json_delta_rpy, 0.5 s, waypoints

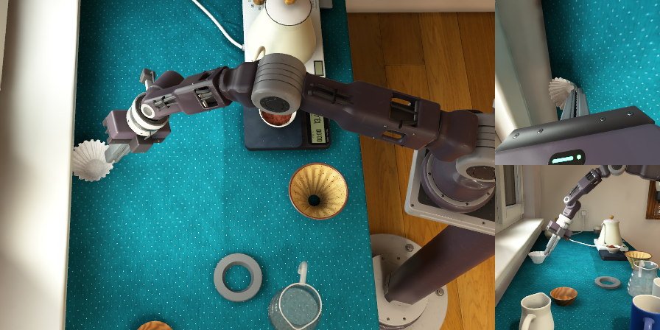R 733 47 793, 42 24 -87, -76 -43 -49, 2. Camera 423 494 2105, 3 -35 -94, -97 -24 5

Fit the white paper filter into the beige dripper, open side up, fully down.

{"arm": {"position": {"x": -43.0, "y": -6.0, "z": 37.9}, "rotation": {"roll": 0.1, "pitch": -0.1, "yaw": 4.5}, "grip": 0.04}}
